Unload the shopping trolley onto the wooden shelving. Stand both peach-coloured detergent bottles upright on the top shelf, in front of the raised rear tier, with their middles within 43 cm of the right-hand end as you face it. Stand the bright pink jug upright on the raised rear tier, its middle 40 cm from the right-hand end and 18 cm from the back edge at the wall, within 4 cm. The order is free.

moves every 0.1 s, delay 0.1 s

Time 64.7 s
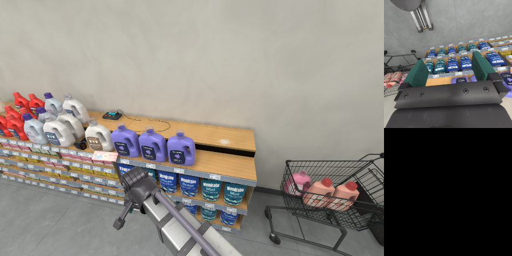C535 R455656333500600500402500520094e473607315

hold
B503500497
B511500488
B523500475
B536500462
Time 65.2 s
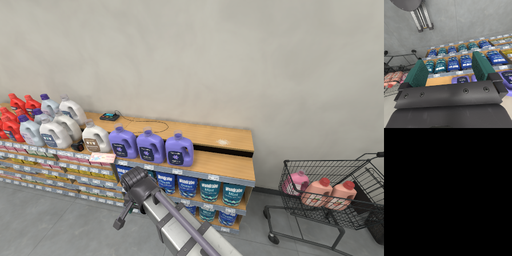C535 R455656333500600500402500520094e474607316

B546502451
B554504442
B559506435
B563509429
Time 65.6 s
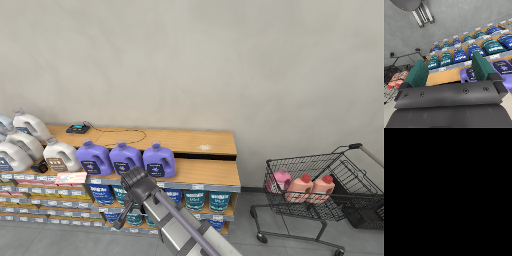C535 R455656333500600500402500520094e474607316

B564513426
B563516426
B560519427
B554520431
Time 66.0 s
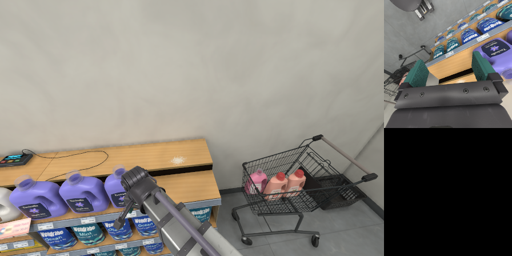C535 R455656333500600500402500520094e473607315

B546520439
B539519446
B530516457
B521513469
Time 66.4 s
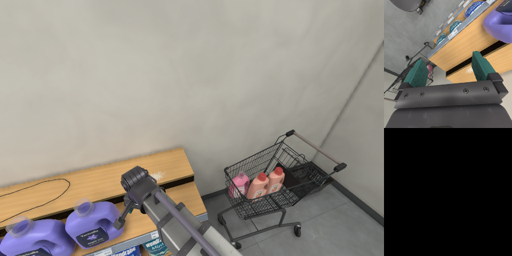C535 R455656332500600500402500520094e474607315

B512508481
hold
hold
hold
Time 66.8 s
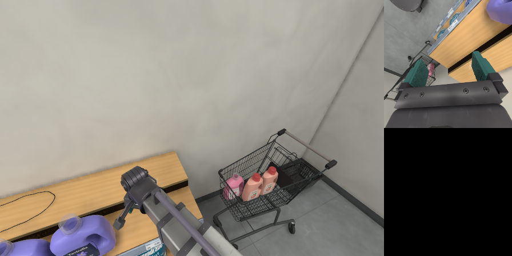C535 R455656333500600500402500520094e473607315

hold
hold
hold
hold
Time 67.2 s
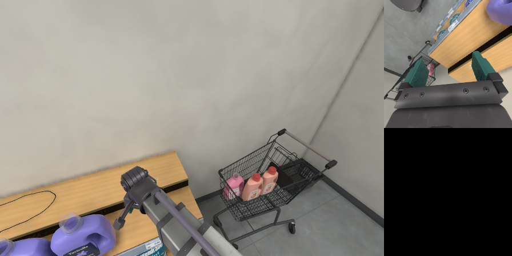C535 R455656333500600500402500520094e473607315

hold
R501500503500502501500
R503500506499504502500
R506500512499508504500
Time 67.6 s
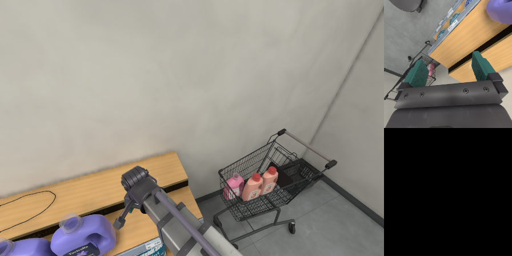C535 R456656334499600500403499523094e474607316

R508500519498512505500
R510499526498515506500
R512499531497518508500
R513498533497519508500
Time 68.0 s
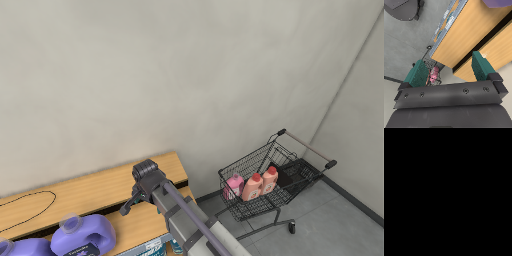C535 R459656343490599497409492541094e480607325

R515498534498519508500
R516498535498519508500
R517497536498519508500
R519497538498519508500
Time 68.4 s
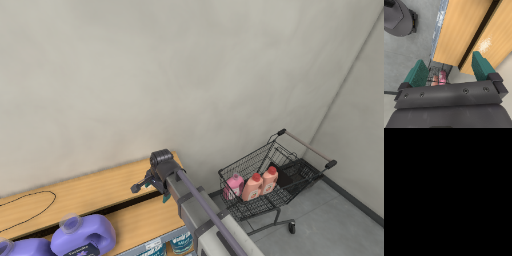C535 R466655357478598498425485564094e490607337

R520497539498519508500
R522496539498519508500
R524496540498519508500
R527496541498519508500
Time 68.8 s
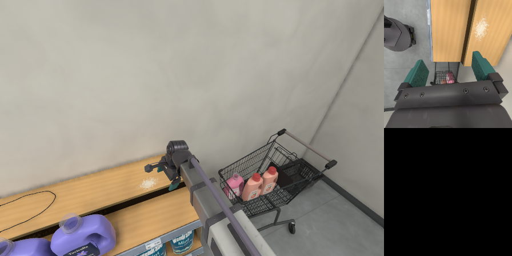C535 R474653373467594502447480582094e501607349

R529496540498519507500
R532495541498519507500
R534495541498519508500
R537495542498519508500
